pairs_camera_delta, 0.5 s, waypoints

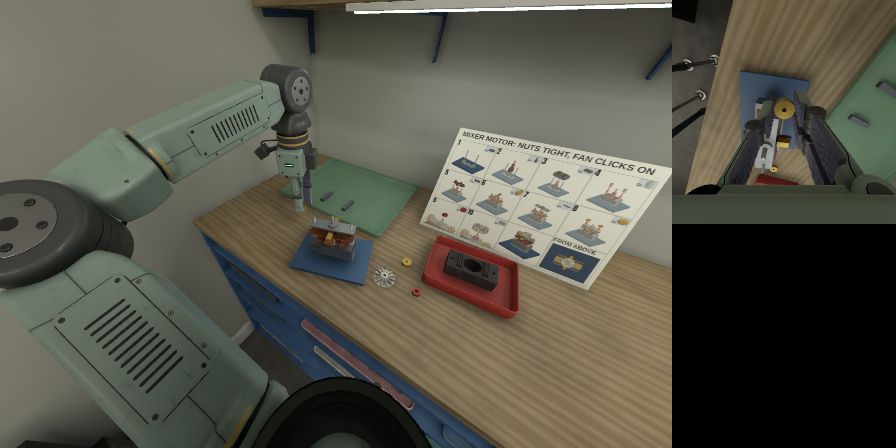R -88 -56 558, 0 74 67, 15 -67 73, 22. Base. Head 3 42. Camera 1350, 0 -74 -67

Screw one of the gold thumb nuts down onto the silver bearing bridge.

position x=+36 y=+17 z=-25 rotation rx=-0.4 ry=-20.6 rz=-19.0 grip=-8 | base forward=-1 left=+0 turn_left=+0.0
